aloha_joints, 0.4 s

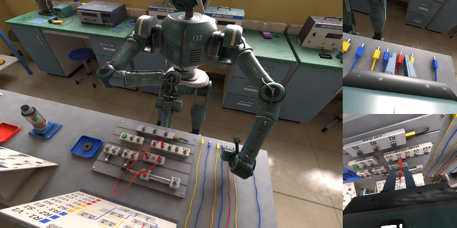R joints 74 16 -85 116 44 -101 93, 430 4 139, 53 0 -85, 0 100 0, 23. L joints 79 36 -114 56 116 -107 17, 400 326 19, -76 -1 -65, 0 100 -1, 20. Torso joints 386. Base. Camera 860 143 710, -65 -17 -74, -27 96 1
[1.375, 0.624, -1.989, 0.975, 2.022, -1.868, 0.298, 0.18, 1.296, 0.274, -1.477, 2.019, 0.771, -1.759, 1.621, 0.21, 0.386, 0.000, 0.000, 0.000]

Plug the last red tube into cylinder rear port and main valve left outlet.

[1.368, 0.620, -1.988, 0.968, 2.018, -1.864, 0.295, 0.18, 1.296, 0.274, -1.477, 2.019, 0.771, -1.758, 1.621, 0.21, 0.386, 0.000, 0.000, 0.000]
